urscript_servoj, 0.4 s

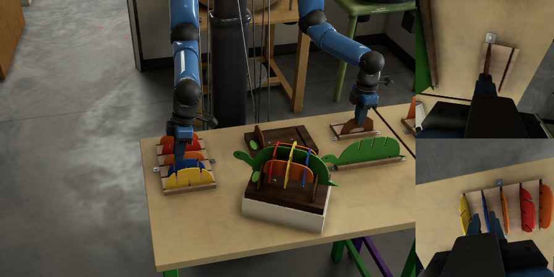R joints 8 22 72 -10 -93 82, 568 -322 101, 0 -18 -98, -100 0 0, 22. L joints 15 10 85 0 -94 -105, 484 321 68, 0 0 -100, -100 0 0, 3. Torso joints 832. Base. Camera 1673 -422 1017, -78 14 -61, 19 98 -2
servoj([0.1338, 0.3922, 1.2508, -0.1797, -1.6173, 1.4255]) # right
rq_move(195) # right
servoj([0.2554, 0.1702, 1.4754, -0.0022, -1.6453, -1.8294]) # left
rq_move(246) # left
set_torso([0.832])
set_base([0.000, 0.000, 0.0000])

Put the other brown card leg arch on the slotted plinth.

servoj([0.1341, 0.3912, 1.2529, -0.1796, -1.6180, 1.4250]) # right
servoj([0.2523, 0.1649, 1.5413, -0.0021, -1.7050, -1.8177]) # left
rq_move(254) # left
set_base([0.000, 0.000, 0.0001])
